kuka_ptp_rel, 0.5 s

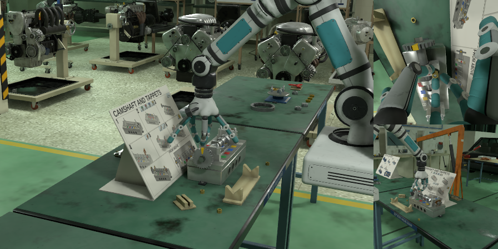R joints 3 22 113 0 46 57, 544 -29 133, 0 0 -100, 50 -86 1, 19, tips 0 -17 147, 109 -36 132, 11 14 147, -11 14 147, -107 -35 134. Torso joints 658. Base. Camera -54 1502 674, 38 -88 -29, -92 -40 3

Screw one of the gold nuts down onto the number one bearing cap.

PTP_REL {A1 0.13, A2 -0.12, A3 0.20, A4 0.25, A5 -0.18, A6 -55.24}
SET_index({index_x 1.0, index_y 0.0, index_z -0.4})
